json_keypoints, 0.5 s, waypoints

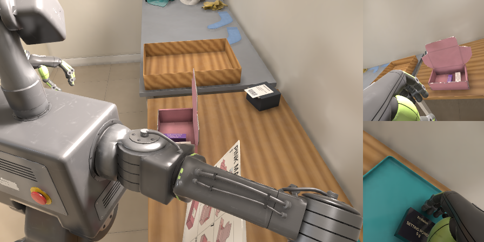R 241 -624 803, 0 0 -100, 32 -95 0, 72, tips 15 3 124, 21 90 126, 4 90 126, -12 91 121, -27 92 108. L 363 268 1105, 5 -36 -93, -79 56 -25, 31, tips 15 -24 125, 21 -70 125, 4 -69 125, -13 -70 122, -27 -72 109. Base. Camera -298 -444 1639, 72 31 -62, 37 -93 -3
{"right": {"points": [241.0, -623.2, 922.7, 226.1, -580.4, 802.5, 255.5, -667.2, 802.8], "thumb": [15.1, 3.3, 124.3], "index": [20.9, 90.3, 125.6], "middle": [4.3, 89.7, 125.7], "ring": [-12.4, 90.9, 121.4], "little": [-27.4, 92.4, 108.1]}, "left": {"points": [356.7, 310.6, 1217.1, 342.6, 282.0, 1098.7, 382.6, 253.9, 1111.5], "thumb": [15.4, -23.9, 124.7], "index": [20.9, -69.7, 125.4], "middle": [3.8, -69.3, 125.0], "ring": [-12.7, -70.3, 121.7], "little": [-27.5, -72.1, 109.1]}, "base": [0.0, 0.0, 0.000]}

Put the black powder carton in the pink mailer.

{"right": {"points": [241.3, -623.2, 922.8, 232.0, -597.2, 802.6, 250.1, -650.5, 802.9], "thumb": [15.3, 12.0, 124.4], "index": [20.9, 78.4, 125.7], "middle": [4.3, 77.9, 125.0], "ring": [-12.4, 80.1, 121.5], "little": [-27.2, 75.7, 109.5]}, "left": {"points": [356.5, 310.8, 1217.1, 342.5, 281.9, 1098.8, 382.4, 254.0, 1111.6], "thumb": [15.5, -23.9, 124.8], "index": [20.8, -70.2, 125.2], "middle": [3.8, -69.4, 124.9], "ring": [-12.7, -70.3, 121.6], "little": [-27.4, -72.2, 109.0]}, "base": [0.0, -0.4, 0.001]}
